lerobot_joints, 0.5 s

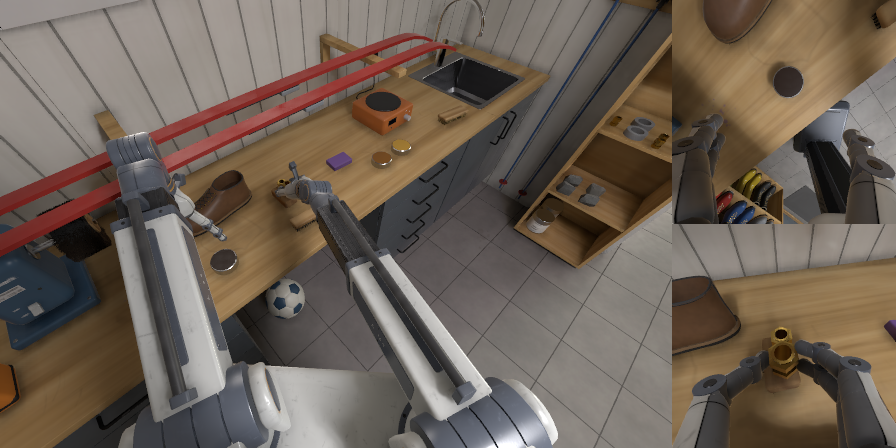R joints -26 79 165 20 -27 66, 726 203 87, 65 49 -58, 60 -80 0, 25, tips 0 -22 145, 12 19 146, -12 21 146. L joints 29 106 23 0 -106 61, 424 377 215, 0 0 -100, 0 -100 0, 126, tips 0 75 145, 12 -74 147, -12 -74 147. Torso joints 688. Camera 36 5 791, 61 3 -79, 5 -100 0
{"right_j1.pos": -26.1, "right_j2.pos": 79.3, "right_j3.pos": 164.6, "right_j4.pos": 19.9, "right_j5.pos": -26.6, "right_j6.pos": 65.8, "right_grip.pos": 20, "right_thumb_x.pos": 0.0, "right_thumb_y.pos": -21.7, "right_thumb_z.pos": 145.3, "right_index_x.pos": 11.5, "right_index_y.pos": 19.3, "right_index_z.pos": 146.5, "right_middle_x.pos": -11.5, "right_middle_y.pos": 21.3, "right_middle_z.pos": 146.4, "left_j1.pos": 28.9, "left_j2.pos": 106.0, "left_j3.pos": 23.4, "left_j4.pos": 0.0, "left_j5.pos": -106.0, "left_j6.pos": 61.1, "left_grip.pos": 100, "left_thumb_x.pos": 0.0, "left_thumb_y.pos": 75.2, "left_thumb_z.pos": 145.4, "left_index_x.pos": 11.5, "left_index_y.pos": -74.1, "left_index_z.pos": 146.5, "left_middle_x.pos": -11.5, "left_middle_y.pos": -74.1, "left_middle_z.pos": 146.5, "t1.pos": 688.3}

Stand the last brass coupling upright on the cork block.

{"right_j1.pos": -26.3, "right_j2.pos": 78.9, "right_j3.pos": 164.8, "right_j4.pos": 21.4, "right_j5.pos": -26.5, "right_j6.pos": 64.2, "right_grip.pos": 8, "right_thumb_x.pos": 0.0, "right_thumb_y.pos": -10.8, "right_thumb_z.pos": 141.7, "right_index_x.pos": 11.5, "right_index_y.pos": 11.2, "right_index_z.pos": 144.2, "right_middle_x.pos": -11.5, "right_middle_y.pos": 14.4, "right_middle_z.pos": 143.9, "left_j1.pos": 28.9, "left_j2.pos": 106.0, "left_j3.pos": 23.3, "left_j4.pos": 0.0, "left_j5.pos": -106.0, "left_j6.pos": 61.1, "left_grip.pos": 100, "left_thumb_x.pos": 0.0, "left_thumb_y.pos": 75.2, "left_thumb_z.pos": 145.4, "left_index_x.pos": 11.5, "left_index_y.pos": -74.1, "left_index_z.pos": 146.5, "left_middle_x.pos": -11.5, "left_middle_y.pos": -74.1, "left_middle_z.pos": 146.5, "t1.pos": 688.4}
